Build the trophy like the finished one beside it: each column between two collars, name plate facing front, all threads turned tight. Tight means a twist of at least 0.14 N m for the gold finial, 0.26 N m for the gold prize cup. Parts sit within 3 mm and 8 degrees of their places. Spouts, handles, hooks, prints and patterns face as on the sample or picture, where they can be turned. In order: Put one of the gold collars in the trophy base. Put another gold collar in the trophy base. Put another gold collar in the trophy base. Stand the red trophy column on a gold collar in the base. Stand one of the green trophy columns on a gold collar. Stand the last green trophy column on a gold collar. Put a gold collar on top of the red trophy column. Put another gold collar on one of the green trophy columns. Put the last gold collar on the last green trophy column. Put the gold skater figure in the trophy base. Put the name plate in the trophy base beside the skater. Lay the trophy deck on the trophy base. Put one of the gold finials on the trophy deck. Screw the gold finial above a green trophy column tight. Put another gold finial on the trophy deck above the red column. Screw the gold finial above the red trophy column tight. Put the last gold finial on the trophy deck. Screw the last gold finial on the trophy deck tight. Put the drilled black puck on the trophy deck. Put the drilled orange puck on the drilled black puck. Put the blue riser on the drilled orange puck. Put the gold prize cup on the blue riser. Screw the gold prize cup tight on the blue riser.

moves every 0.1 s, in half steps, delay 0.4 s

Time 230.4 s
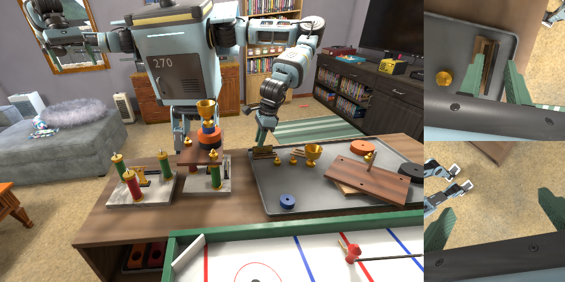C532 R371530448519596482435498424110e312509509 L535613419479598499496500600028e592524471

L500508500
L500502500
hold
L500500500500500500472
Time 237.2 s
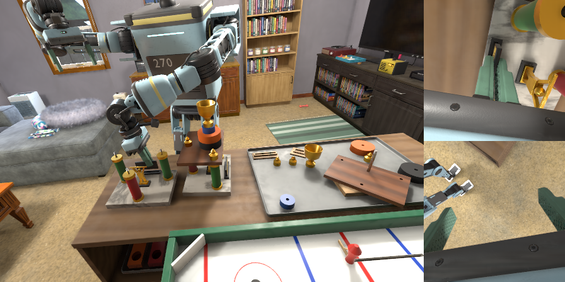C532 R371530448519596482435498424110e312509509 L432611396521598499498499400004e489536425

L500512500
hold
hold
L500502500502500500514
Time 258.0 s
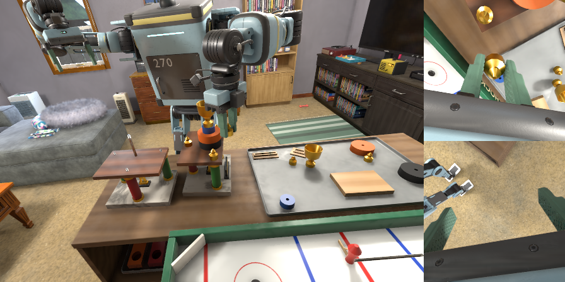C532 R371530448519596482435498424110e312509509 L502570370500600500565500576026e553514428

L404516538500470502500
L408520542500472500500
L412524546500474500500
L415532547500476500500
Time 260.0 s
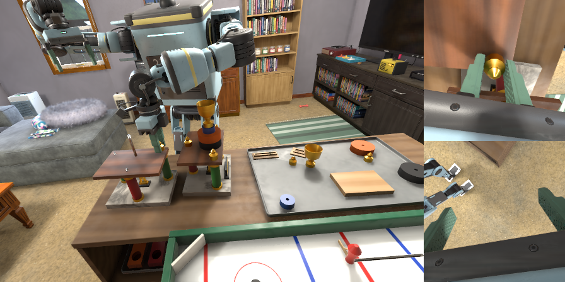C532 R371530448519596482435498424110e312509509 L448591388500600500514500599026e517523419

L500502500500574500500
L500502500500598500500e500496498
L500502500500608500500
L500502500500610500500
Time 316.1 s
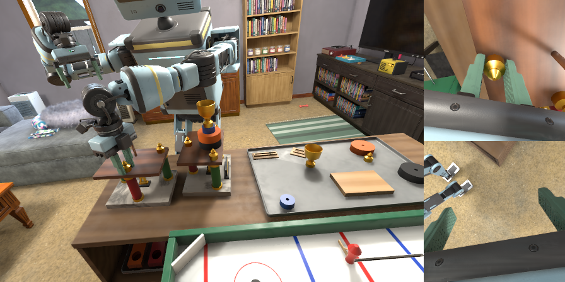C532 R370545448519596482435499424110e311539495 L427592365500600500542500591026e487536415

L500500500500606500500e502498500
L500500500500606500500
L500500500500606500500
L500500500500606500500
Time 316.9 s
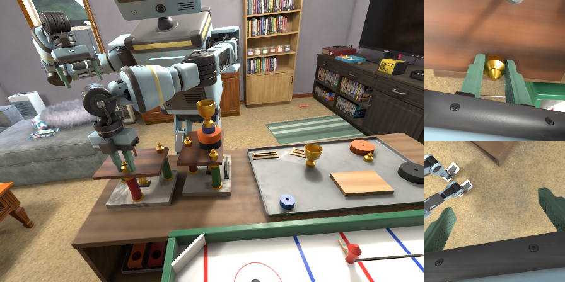C532 R370545448519596482435499424110e311539495 L427592365500600500598500478026e487535415

L500500500500606500500e500498500
L500500500500606500500
L500500500500606500500
L500500500500606500500
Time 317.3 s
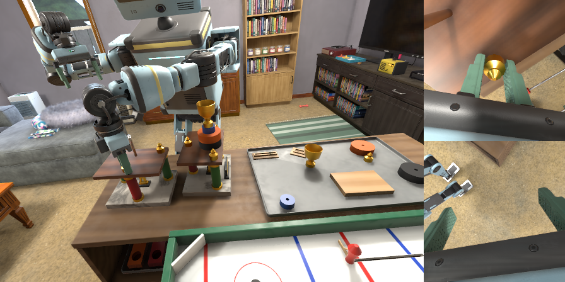C532 R370545448519596482435499424110e311539495 L427592365500600499554500416026e487535415

L500500500500606500500e498496500
L500500500500606500500
L500500500500606500500
L500500500500606500500
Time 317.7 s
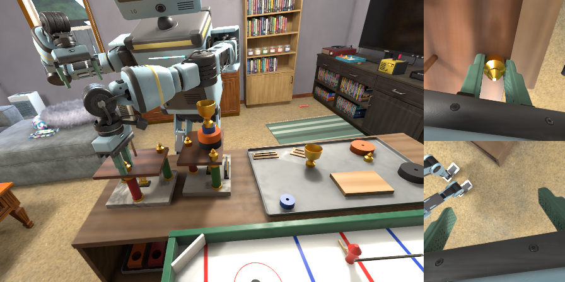C532 R370545448519596482435499424110e311539495 L427592365500600500478499402026e487536415

L500500500500608500500
L500500500500606500500e498494500
L500500500500606500500
L500500500500606500500
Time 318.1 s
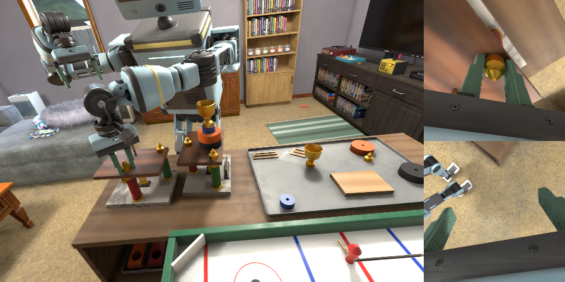C532 R370545448519596482435499424110e311539495 L427592365499600500416500446026e487536415

L500500500500602500500
L500500500500584500500
L500500500500562500500
L500500500500534500500
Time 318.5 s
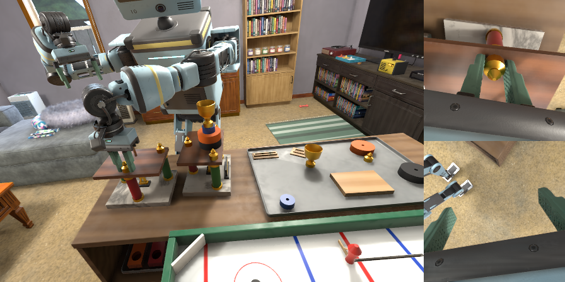C532 R370545448519596482435499424110e311539495 L427592365500600500402500522026e487535415

hold
hold
L500500500500500500511
hold
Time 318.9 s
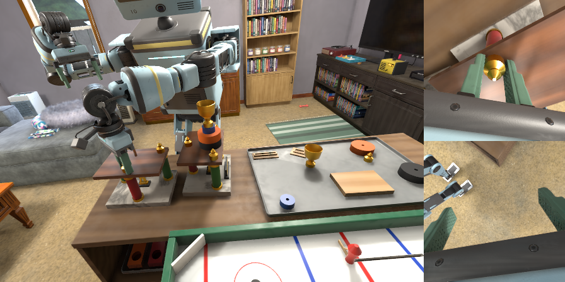C532 R370545448519596482435499424110e311539495 L427592365500600500429500570026e487536415

hold
hold
L500500500500496500500
L500500500500478500500e502492500
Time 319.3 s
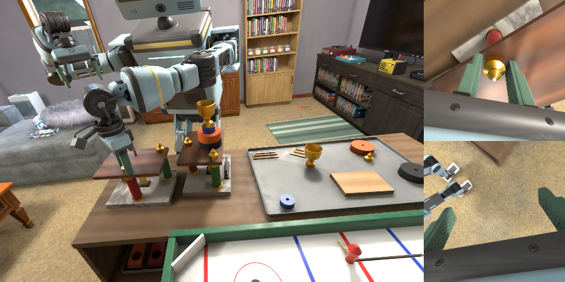C532 R371545448519596482435499424110e311539495 L427592365500600500430500572037e486536415

L500500500500454500500
L500500500498426500500
L500502500500406500500
L500500500500398500500
L500500500500394500500e500496500
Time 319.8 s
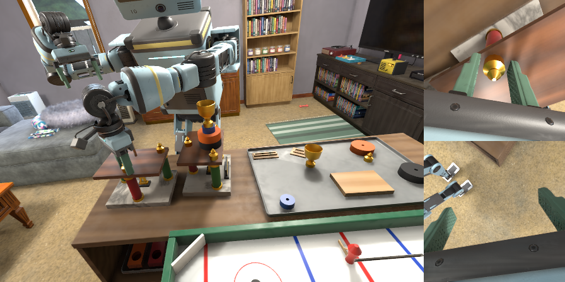C532 R370545448519596482435499424110e311539495 L427592366500600500426500567037e487536415

L500500500500394500500
L500500500500394500500
L500502502500394500500
L500500500500394500500e500496500
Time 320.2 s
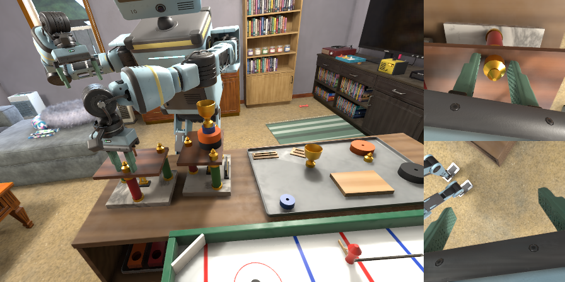C532 R371545448519596482435499424110e311539495 L427592365500600500400500510037e487536415

L500500498500394500500
L500498500500394500500
L500500502502394500500
L500500500500394500500
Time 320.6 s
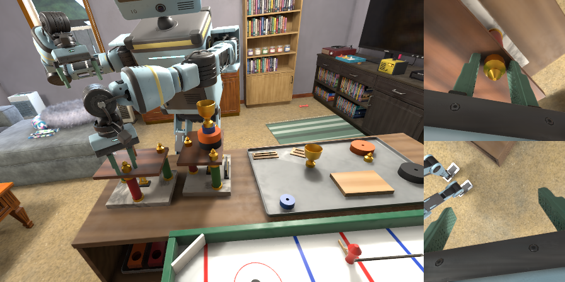C532 R371545448519596482435499424110e311539495 L427592366500600500423500436037e487536415

L500500500500394500500e500496498
L500500500500394500500
L500498498500394500500
L500500500500394500500
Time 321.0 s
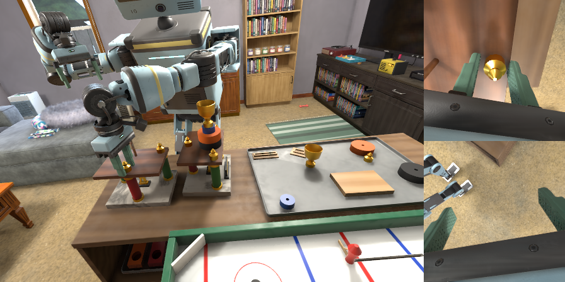C532 R370545448519596482435499424110e311539495 L427592366500600500491500400037e487536415

L500502500500394500500e500496500
L500502500500394500500
L500498500500394500500
L500500502500394500500
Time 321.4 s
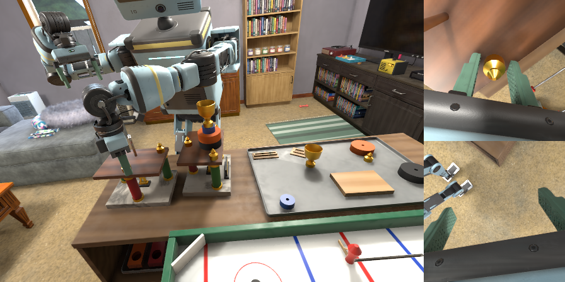C532 R370545448519596482435499424110e311539495 L427592365500600500564500423037e487536415

L500500500500394500500e502496502
L500500500500394500500
L500498500500394500500
L500502500500398500500
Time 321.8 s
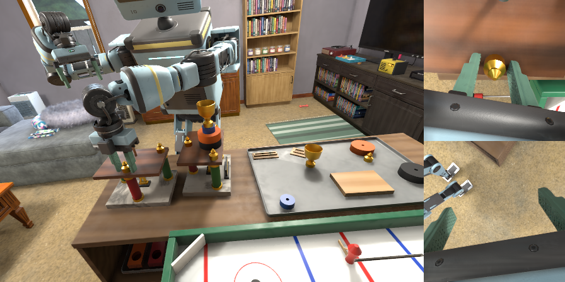C532 R370545448519596482435499424110e311539495 L427592365500600500600500491037e487535415

L500500500500416500500
L500500500500438500500e502496500
L500500500500466500500
hold
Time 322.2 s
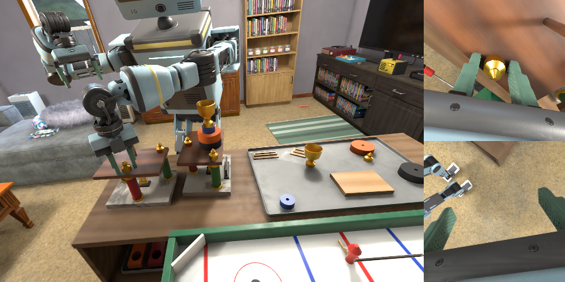C532 R371545448519596482435499424110e311539495 L427592366500600500577500564037e486535415

hold
L500500500500500500487
hold
hold
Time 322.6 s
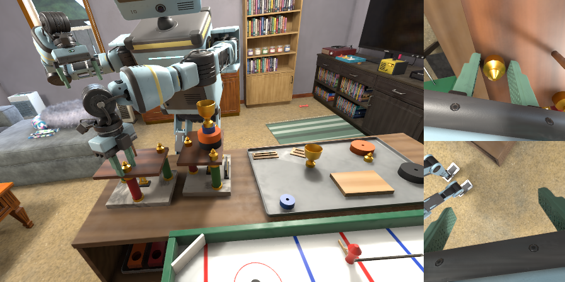C532 R370545448519596482435499424110e311539495 L427592366500600500539500592037e486535415

hold
L502500500500504500500
L502500500500522500500
L500500500500546500500
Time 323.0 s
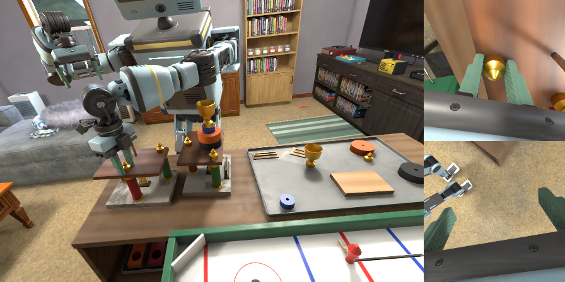C532 R370545448519596482435499424110e311539495 L427592366500600500539500592026e486535415

L500500500500574500500
L500500500500594500500
L500500500500604500500e502496500
L500500500500606500500
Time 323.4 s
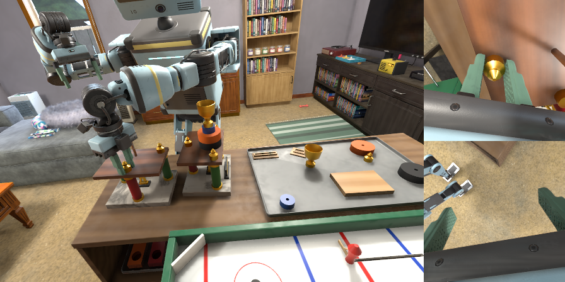C532 R370545448519596482435499424110e311539495 L427592366500600500549500587026e487535415

L500500500500606500500
L500500500500606500500
L500500500500606500500e500498500
L500500500500606500500
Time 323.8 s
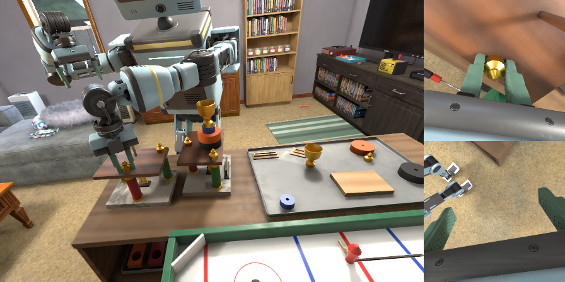C532 R371545448519596482435499424110e311539495 L427592366500600500593500536026e487535415

L500500500500606500500
L500500500502606500500
L500500500502608500500e498496500
L498500500500606500500
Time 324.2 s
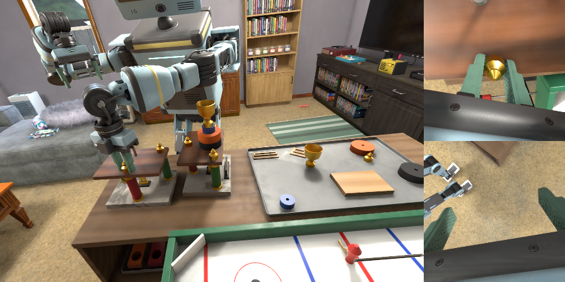C532 R371545448519596482435499424110e311539495 L427592366500600499591500460026e487535415

L498500500500606500500
L498500500500606500500
L498500500500606500500
L500500500500606500500e500496500
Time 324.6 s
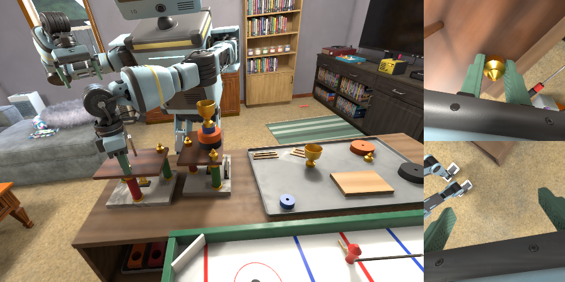C532 R370545448519596482435499424110e311539495 L427592365500600500536500407026e487535415

L500500500500606500500
L498500500500606500500
L498500502500606500500
L500500502500606500500e500496498
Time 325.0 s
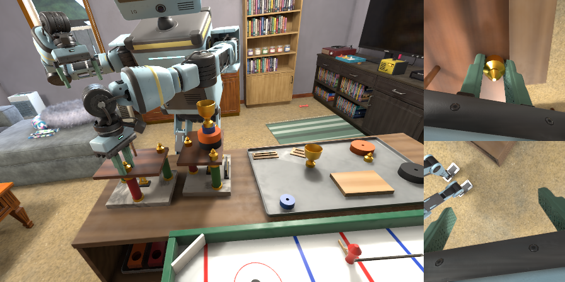C532 R371545448519596482435499424110e311539495 L427592365500600500460500408026e487536415

L500500502500608500500
L500500502500608500500
L500500502502606500500
L500500502500602500500
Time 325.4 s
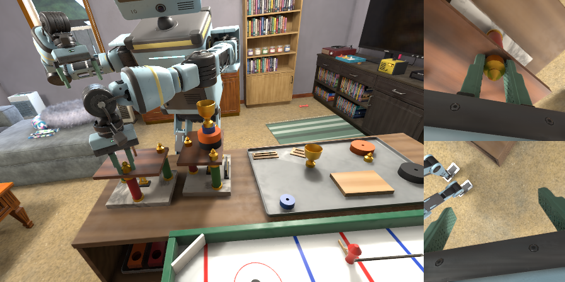C532 R371545448519596482435499424110e311539495 L427592365500600499407500464026e487536415

L500500502500584500500e500496500
L500500502500562500500
L500500502500534500500
hold
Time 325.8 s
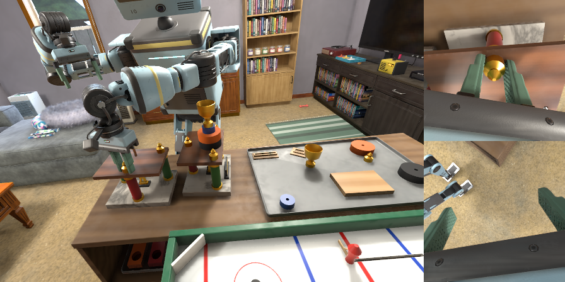C532 R370545448519596482435499424110e311539495 L427592365500600500408500540026e487536415

hold
L500500500500498500511
hold
hold
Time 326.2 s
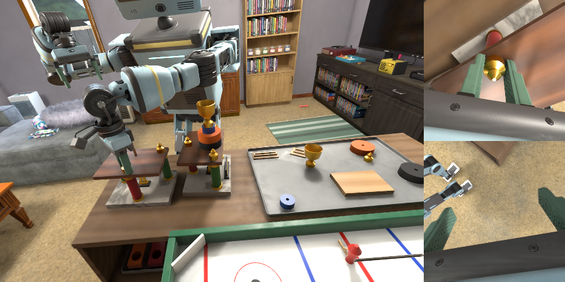C532 R370545448519596482435499424110e311539495 L427592365500600499430500572026e487535415

hold
L502500500500496500500
L502500500500478500500
L500500500500456500500
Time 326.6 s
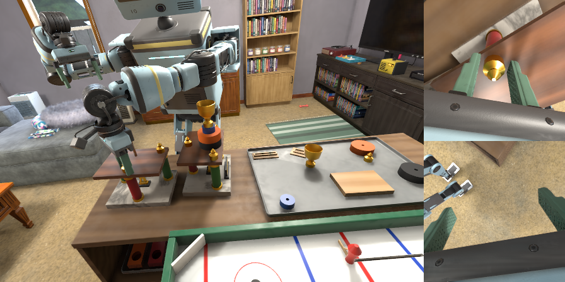C532 R370545448519596482435499424110e311539495 L427592365500600499430500572037e487536415

L500500500502428500500
L500500500502406500500e498496500
L500500500500396500500
L500500500500394498500
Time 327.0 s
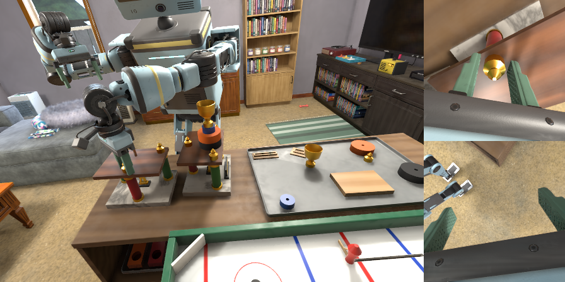C532 R371545448519596482435499424110e311539495 L427592365500600499423500563037e487536415

L500500500500394500500
L500500500500394500500
L500500500500394500500e500494500
L500500500500394500500
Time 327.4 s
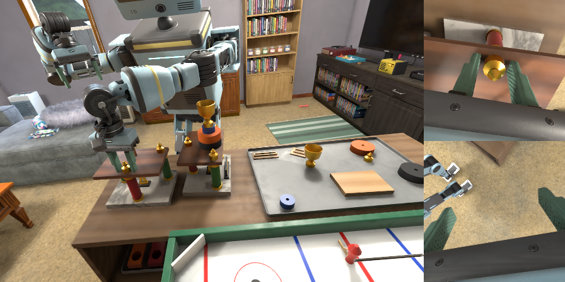C532 R370545448519596482435499424110e311539495 L427592365500600500400500500037e487535415

L500500500500394500500
L500502502500394500500
L500500500500394500500
L500500500500394500500e498494500
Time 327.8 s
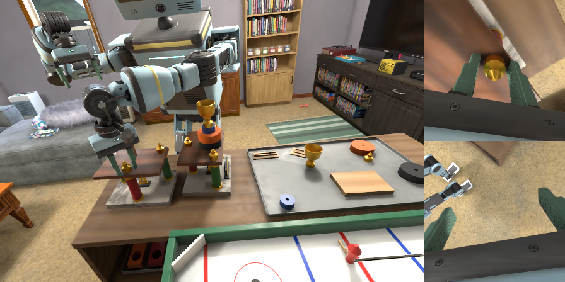C532 R371545448519596482435499424110e311539495 L427592365500600500430500429037e487536415

L500500500500394500500
L500500500500394500500
L500502500502394500500
L500500500500394500500
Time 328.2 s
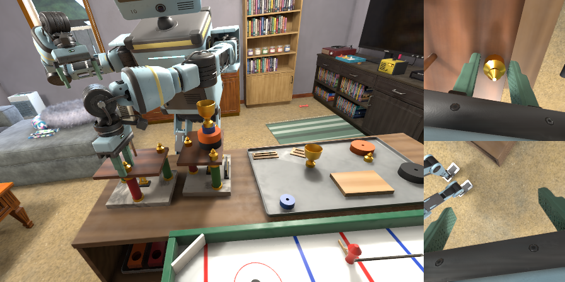C532 R371545448519596482435499424110e311539495 L427593365500600500500500400037e487536415

L500500500500394500500e502494500
L500500500500394500500
L500500498500394500500
L500500500500394500500
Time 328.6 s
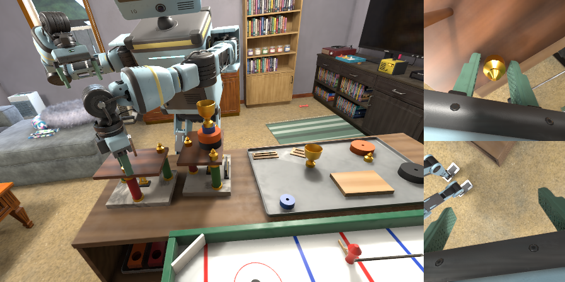C532 R371545448519596482435499424110e311539495 L427593365500600500571500430037e487536415

L500500500500394500500
L500500500500394500500e502496500
L500500500500392500500
L500500500500396500500
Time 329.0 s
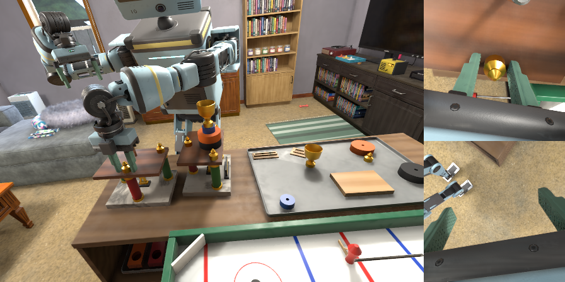C532 R370545448519596482435499424110e311539495 L427593365500600500600500500037e486535415

L500500500500416500500
L500500500500440500500
L500500500500468500500
L500500500500488500500
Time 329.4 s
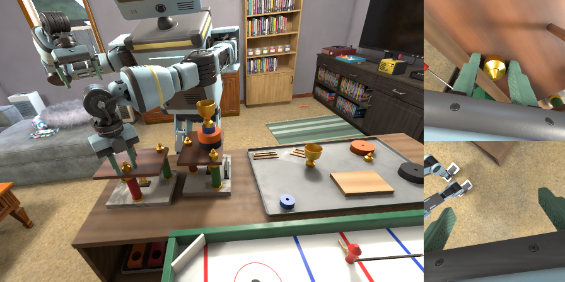C532 R370545448519596482435499424110e311539495 L427592365500600500570500571037e487535415

hold
L500500500500500500487
hold
hold
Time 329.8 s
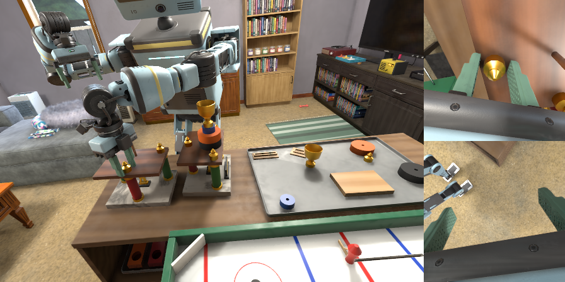C532 R370545448519596482435499424110e311539495 L427592365500600500539500592037e486536415

hold
L500500500500504500500
L500500500500524500500e500492500
L500500500500546500500
